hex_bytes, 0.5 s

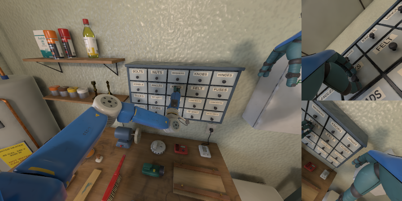R 387 81 321, 0 100 0, 29 0 96, 96, tips 15 -12 123, 21 106 124, 4 106 125. L 159 250 603, 21 0 98, 0 100 0, 25, tips 16 -26 124, 21 -65 125, 4 -67 125. Camera 271, 0 45 89, 100 0 0

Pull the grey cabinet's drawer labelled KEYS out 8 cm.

8008008008008008000008008008008008008008008008007F8806815800800800E9C7F67B380280086880280085B801
